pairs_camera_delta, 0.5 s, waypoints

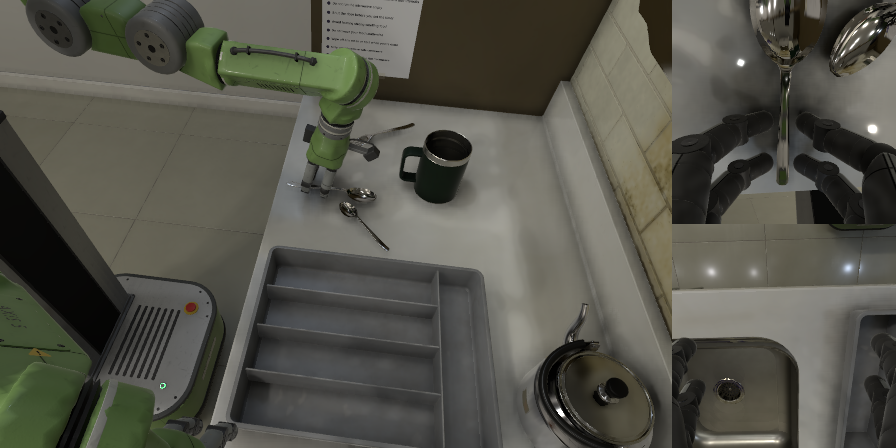R -136 266 390, -4 62 78, 12 -78 62, 126, tips 18 -74 147, 18 74 147, -18 74 147, -18 -74 147. L -36 -82 865, -22 57 79, -25 75 -61, 16, tips 18 16 146, 18 -16 146, -18 -16 146, -18 16 146. Camera 646, 4 -62 -78

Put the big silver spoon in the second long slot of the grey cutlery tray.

R: position x=+1 y=+0 z=+0 rotation rx=-0.1 ry=+0.0 rz=+0.0 | L: position x=+0 y=+1 z=+2 rotation rx=+0.1 ry=-0.1 rz=+0.0 grip=-9 thumb thumb_x=+0 thumb_y=-5 thumb_z=+0 index index_x=+0 index_y=+4 index_z=+0 middle middle_x=+0 middle_y=+4 middle_z=+0 ring ring_x=+0 ring_y=-4 ring_z=+0
